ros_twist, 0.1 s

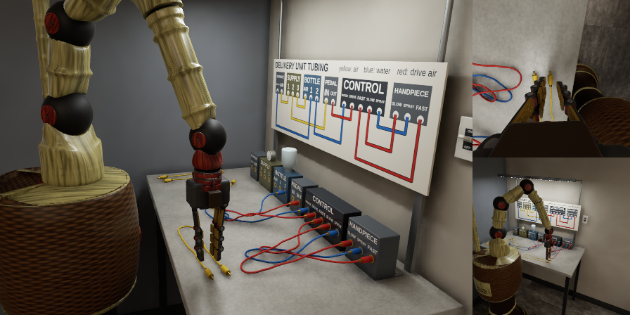R 336 -303 71, 0 0 -100, -99 -10 0, 24. Base. Camera 128 -1084 516, 32 91 -26, 94 -33 2

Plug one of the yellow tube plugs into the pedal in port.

twist: {linear: {x: 0.002, y: 0.029, z: -0.105}, angular: {x: 0.00, y: 0.00, z: 0.00}}
gripper: {position: 0.024}
cmd_vel: {linear: {x: 0.000, y: 0.000}, angular: {z: 0.00}}
